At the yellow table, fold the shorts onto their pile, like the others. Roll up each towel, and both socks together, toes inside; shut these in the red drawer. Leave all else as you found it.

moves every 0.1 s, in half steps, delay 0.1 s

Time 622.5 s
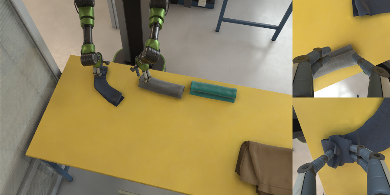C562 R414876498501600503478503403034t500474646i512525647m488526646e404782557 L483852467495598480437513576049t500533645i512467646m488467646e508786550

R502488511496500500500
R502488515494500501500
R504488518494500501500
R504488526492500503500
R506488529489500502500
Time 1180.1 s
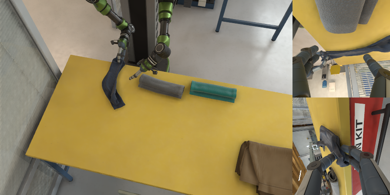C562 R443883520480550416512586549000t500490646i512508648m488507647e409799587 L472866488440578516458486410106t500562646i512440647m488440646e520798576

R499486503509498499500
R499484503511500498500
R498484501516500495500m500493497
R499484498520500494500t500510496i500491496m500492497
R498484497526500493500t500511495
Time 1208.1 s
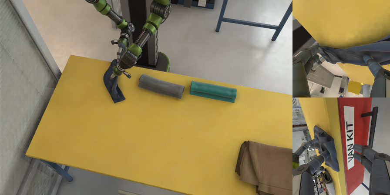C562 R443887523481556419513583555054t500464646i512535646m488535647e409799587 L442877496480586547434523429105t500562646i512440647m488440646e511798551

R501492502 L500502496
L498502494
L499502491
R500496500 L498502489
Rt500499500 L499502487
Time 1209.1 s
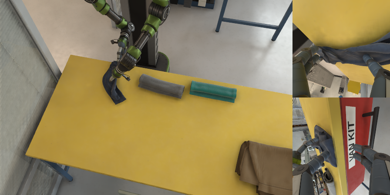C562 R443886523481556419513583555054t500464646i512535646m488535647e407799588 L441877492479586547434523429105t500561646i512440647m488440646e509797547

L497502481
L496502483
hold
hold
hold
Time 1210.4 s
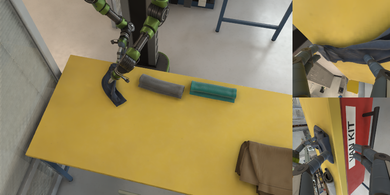C562 R443886523482556419513583555054t500464646i512535646m488535647e407799588 L441874488480586547434523429107t500563645i512440647m488440646e508797544

R500488504507500500500 L527466504498496504500
R500480504512500497500 L541472505498492508500t500499500
R499472503517500496500 L552478507496490512500
R501472502520500494500 L562482508495488515500
R500472500521500496500 L565486509494486516500
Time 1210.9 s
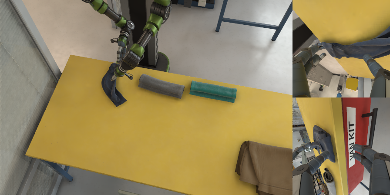C562 R443883523482561423514579560055t500464646i512535646m488535647e400798589 L446868488475586545436520426105t500562646i512440647m488440646e512798550

R499478498521500496500 L565488506493484519500
R498480494520500494500 L563492505493484519500
R498484489520500494500 L558496501492484517500
R498484485520500494500 L554498499489484516500
R496486483520500494500 L548500498489484516500
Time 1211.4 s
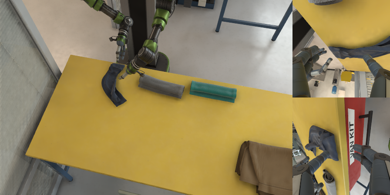C562 R443879522484574435517567572055t500464646i512535646m488535647e390796594 L460866489458583536443507418105t500562646i512440647m488440646e519799564

R495488482520500494500 L547500499487484517500
R495492482520500494500 L546502497487484517500
R495494482520500494500 L543502497485482517500
R497496481523500495500 L537504498486484516500
R494498480525500494500 L528504499489488512500
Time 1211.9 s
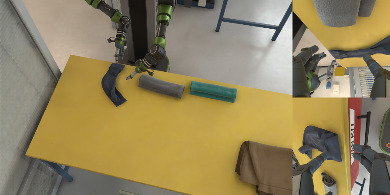C562 R442877519487583446519556581055t500464646i512535646m488535647e389796599 L469866488446581524452494412105t500562646i512440647m488440646e520798572

R494500480522498493500
R495504482520498494500
R496514486 L503500501
R499520491508500497500
R500526496
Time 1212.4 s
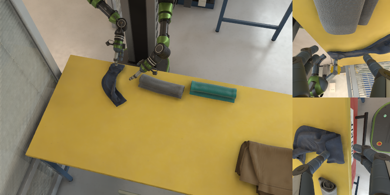C562 R441879515490591460520541589055t500464646i512535646m488535647e393796603 L472867487441579517458487410105t500562646i512440647m488440646e520798575

R500524500
R500516500
R499508503
Rt500501500
hold
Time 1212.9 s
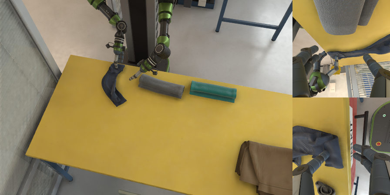C562 R441883514491592461521540589055t500463646i512535646m488535647e394796602 L472867487441579517458487410105t500562646i512440647m488440646e520798575

hold
R499502503497500502500
R500504504494500502500
R502506506489500502500
R502508511485500502500t500502500
R503508512483500503500
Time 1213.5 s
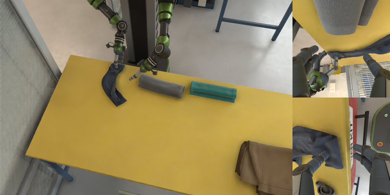C562 R441883515490590458520543588055t500463646i512535646m488535647e394796601 L472867487441579517458487410105t500562646i512440647m488440646e520798575

R504508514482500505500
R504508514480500506500
R503508517477500505500
R503508517477500505500
R505508516477500505500t500502499
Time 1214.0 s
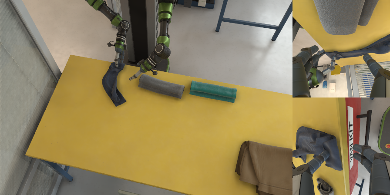C562 R442885517487583446519556581055t500463646i512535646m488535647e393797598 L472867487441579517458487410105t500562646i512440647m488440646e520798575

R505508516480500506500
R504506514480500506500
R504506514480500506500t500502500
R502506515478500507500
R504508514478500507500
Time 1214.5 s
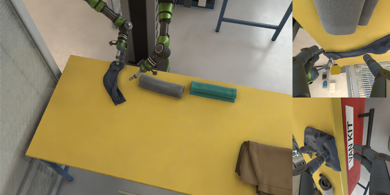C562 R442886520484572432516570570054t500464645i512535646m488535647e398798592 L472867487441579517458487410105t500562646i512440647m488440646e520798575

R504508514480500506500t500501500
R504506514479500504500
R502506515479500504500
R503504512483500504500
R504502510488500503500t500500501
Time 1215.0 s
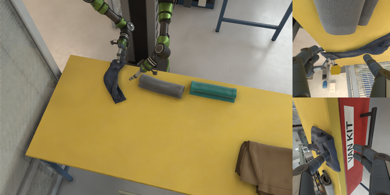C562 R443887522482561422514580559054t500465645i512535646m488535647e405799588 L472867487441579517458487410105t500562646i512440647m488440646e520798575

R502502506492500503500
hold
Rt500501500
hold
hold
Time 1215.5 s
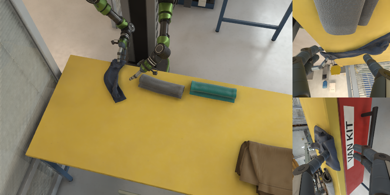C562 R443887523481555419512583554054t500464646i512535646m488535647e410799587 L472867487441579517458487410105t500562646i512440647m488440646e520798575

R499496498t500506500i500495501m500495500
R499494498
R498494497t500506500i500495500m500495500
R499494498t500506500i500494500m500494500
R498492497t500506500i500494500m500494500
R498492497t500507500i500494500m500494500
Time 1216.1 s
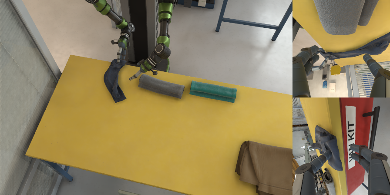C562 R443886523481555419512583554041t500470646i512528647m488529647e409799587 L472867487441579517458487410105t500562646i512440647m488440646e520798575

R498492497t500507499i500494500m500494500
R501494497t500507499i500494500m500494500
R499494498t500507499i500494500m500494500
R499492498502502499500t500506500i500494500m500494500
R498492497t500506500i500494500m500494500
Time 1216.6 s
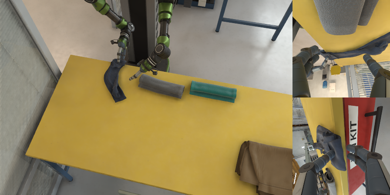C562 R443885522481556419513583554023t500478646i512519647m488519647e406799588 L472867487441579517458487410105t500562646i512440647m488440646e520798575

R498492497t500506500i500494500m500494500
R500494496t500507500i500494500m500494500
R500494496t500507500i500494500m500494500
R500492496t500507499i500494499m500494499
R499492498t500508499i500494500m500494500
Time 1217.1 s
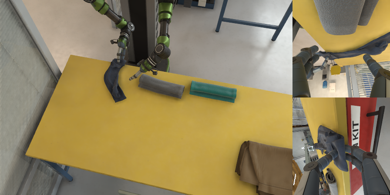C562 R443883521481556420513583555010t500485647i512511647m488512647e405799588 L472867487441579517458487410105t500562646i512440647m488440646e520798575

R499492498t500503499i500494500m500494500
R498494497i500494500m500494500
Ri500492499m500493499
Ri500492499m500492499
Rt500507498i500496498m500496498
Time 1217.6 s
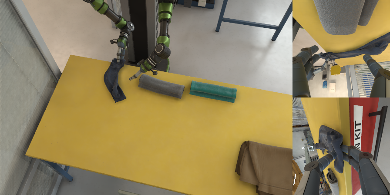C562 R442882520481556420513583555004t500484647i512506648m488506648e403799589 L472867487441579517458487410105t500562646i512440647m488440646e520798575

Rt500511496i500493496m500494497
hold
Rt500512496i500493497m500493497
Ri500492497m500492497
Rt500510496i500493497m500493497
Rt500511496
Rt500512495i500492496m500492496
R501494502503500501500t500513495i500491496m500491496
R499486503506500498500
R499476503512498497500
R499466503518498495500
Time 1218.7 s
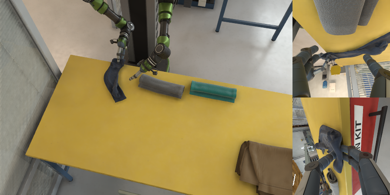C562 R442881520481558421513581557003t500486647i512506647m488506648e400798590 L472867487441579517458487410105t500562646i512440647m488440646e520798575

R499462498525498494500
R498462494529500493500
R498466489531500492500
R497470488531500492500
R496472486531500492500
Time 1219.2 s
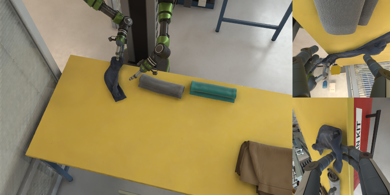C562 R442875519484571432516570570003t500486647i512506647m488506648e390796595 L472867487441579517458487410105t500562646i512440647m488440646e520798575

R496474486531500492500
R496474486531500492500
R497476483530500491500
R495476482530500491500
R495478482531500492500
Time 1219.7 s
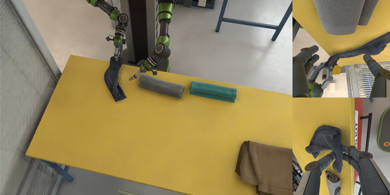C562 R442870517488586450519551584003t500486647i512506648m488506648e387795603 L472867487441579517458487410105t500562646i512440647m488440646e520798575

R497478481531500492500
R496480479531500492500
R495482477531500492500
R495484477531500492500i500490496
R495486477532500491500
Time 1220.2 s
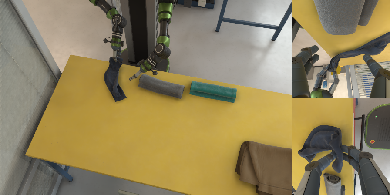C562 R441866512493596474522527594003t500486646i512506648m488507648e395796606 L472867487441579517458487410105t500562646i512440647m488440646e520798575

R495488477532500491500
R495486477532500491500
R495488477531498492500
R495488477531498492500
R493490478531498492500
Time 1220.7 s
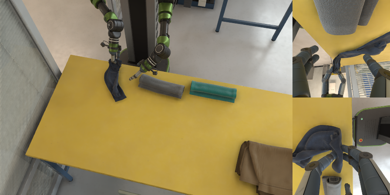C562 R440864508499600497523504597003t500487646i512507648m488507648e404798601 L472867487441579517458487410105t500562646i512440647m488440646e520798575

R492492477532500491500
R494494475532500491500
R494496475532500491500
R494498475531500492500
R492500477531500492500
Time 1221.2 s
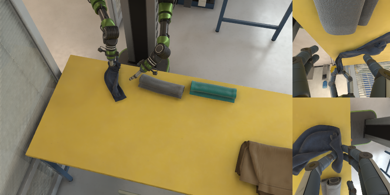C562 R439863503504598517522482596002t500487646i512507648m488507648e409799591 L472867487441579517458487410105t500562646i512440647m488440646e520798575

R492500477532500494500
R492500477532500494500
R492500477531500492500
R493500478526500493500
R494500483520500494500
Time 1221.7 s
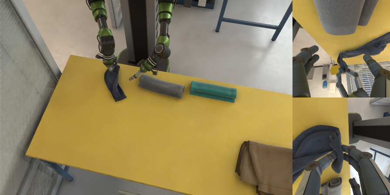C562 R437863499509591540521460589002t500487646i512507648m488507648e414798576 L472867487441579517458487410105t500562646i512440647m488440646e520798575

R495500489514500496500
hold
hold
hold
hold
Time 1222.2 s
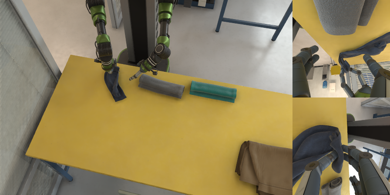C562 R437863496511587549519450584002t500487646i512507648m488507648e415797568 L472867487441579517458487410105t500562646i512440647m488440646e520798576

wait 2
R500500500503500501500
R498504501504502500500
R498508501509502499500
R498512501512502497500
R497512499512500497500
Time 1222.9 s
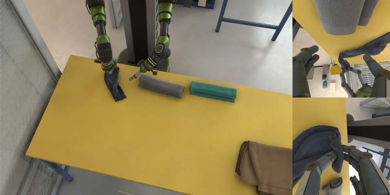C562 R437864496512585551520447583002t500487646i512507648m488507648e416796565 L472867487441579517458487410105t500562646i512440647m488440646e520798576

R497514502514500496500
R496514500512500497500
R497516502514500496500
R497516502514500496500
R497518502514500496500
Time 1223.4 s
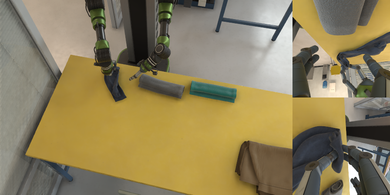C562 R436867496514580559519440578002t500487646i512507648m488507648e416795560 L472867487441579517458487410105t500562646i512440647m488440646e520798576

R497520502514500496500
R497520502512500497500
R498520504511500498500
R496522505508500497500
R496520505506500498500
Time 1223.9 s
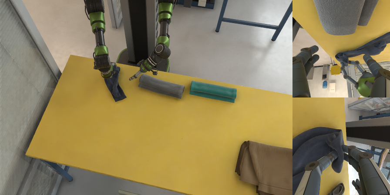C562 R435871496515573567517431571002t500488646i512507648m488507648e417793553 L472867487441579517458487410105t500562646i512440647m488440646e520798576

R498518504
R499510503502500499500
hold
R499500503
R499500503
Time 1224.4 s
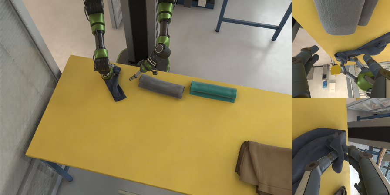C562 R435874497516571569516429569002t500488646i512507648m488507648e417792551 L472867487441579517458487410105t500562646i512440647m488440646e520798576

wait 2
R501500502492500503500
R501500502484500505500
R499502503474500507500
R499502503468500509500
R500502504463500509500
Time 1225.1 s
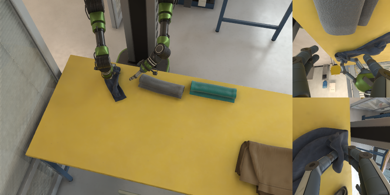C562 R435875497514578562518437575002t500488646i512507648m488507648e416794555 L472867487441579517458487410105t500562646i512440647m488440646e520798576

R500502504463500509500
R500502504463500509500
R500502504462500507500
R500502504460500509500
R499502506461500510500
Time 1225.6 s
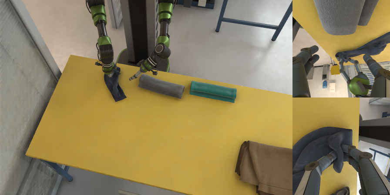C562 R435876496509592538521460589002t500487646i512507648m488507648e415798571 L472867487441579517458487410105t500562646i512440647m488440646e520798576

R502502506461500510500
R502502506463500509500
R502502506467498507500
R500500504471498507500
hold
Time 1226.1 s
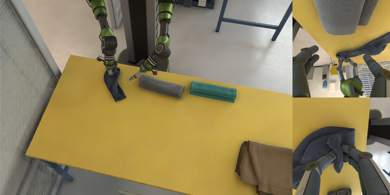C562 R435876497502599511522489597002t500487646i512506648m488507648e411799587 L472867487441579517458487410105t500562646i512440647m488440646e520798575

R499500503489500502500
R501500502
hold
hold
hold
R498500501492500503500t500510496i500493497m500493497
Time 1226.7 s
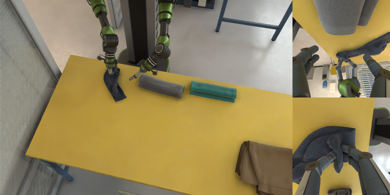C562 R435876497502600507522493597002t500487646i512506648m488507648e410799589 L472867487441579517458487410105t500562646i512440647m488440646e520798575

R500500500484500505500t500499498i500504498m500504498
R499500498478500507500t500488499i500517499m500517499
R499500498475500506500t500485499i500521499m500521499
R499500498477500505500t500485500i500519500m500521500
R499500498477500505500t500493500i500510500m500516500
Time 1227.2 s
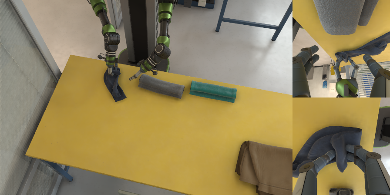C562 R435876496498600495523505597029t500475645i512522647m488522646e409799592 L472867487441579517458487410105t500562646i512440647m488440646e520798575

R499498498480500506500m500509500
R500498500480500506500m500501500
R500496500482500505500m500497500
R502496499483500503500m500496500
R499496498485500502500m500496500
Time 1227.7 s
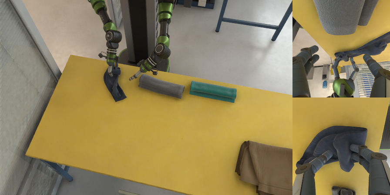C562 R435876495495598479522521595041t500471645i512528647m488530646e406798597 L472867487441579517458487410105t500562646i512440647m488440646e520798575

R499496498488500503500
R499496498489500502500m500499500
R500496496490500504500
R498496497492500503500
R498496497494500502500
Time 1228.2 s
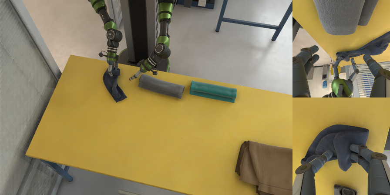C562 R434875494493596472522529593040t500471645i512528647m488528646e405798598 L472867487441579517458487410105t500562646i512440647m488440646e520798575

R499496498496500500500
hold
hold
hold
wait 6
R501488502502500499500t500497500i500503500m500504500
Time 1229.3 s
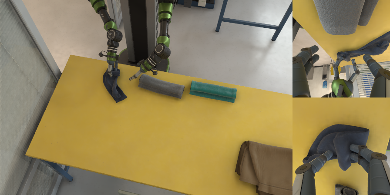C562 R434875493493595470522531593040t500471645i512528647m488528646e405798598 L472867487441579517458487410105t500562646i512440647m488440646e520798575

R501476502504500500500t500492500i500508500m500508500
R500470500508500497500i500507500
R499470503512500497500
R501474509518500495500
R504480514520500494500
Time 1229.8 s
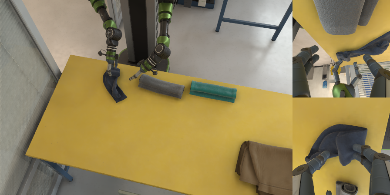C562 R434870494494597477522524594055t500463645i512535647m488535646e405798599 L472867487441579517458487410105t500562646i512440647m488440646e520798575

R504486521525500494500
R504492526526500493500
R505492527526500493500
R506494525525500494500
R505494523525500494500
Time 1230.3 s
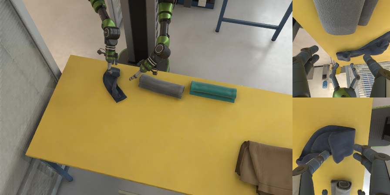C562 R435868498498600493523508597055t500463645i512535647m488535646e406798597 L472867487441579517458487410105t500562646i512440647m488440646e520798575

R504494521525500494500
R503496519525500494500
R505496518525500494500
R502498515523500495500
R501498513518500495500
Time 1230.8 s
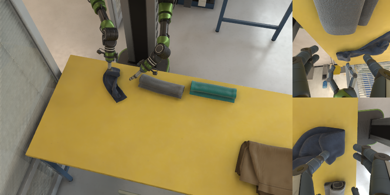C562 R436867502502599510523489597055t500463645i512535647m488535646e408799594 L472867487441579517458487410105t500562646i512440647m488440646e520798575

R501498509
hold
hold
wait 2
R499504503
R500512504
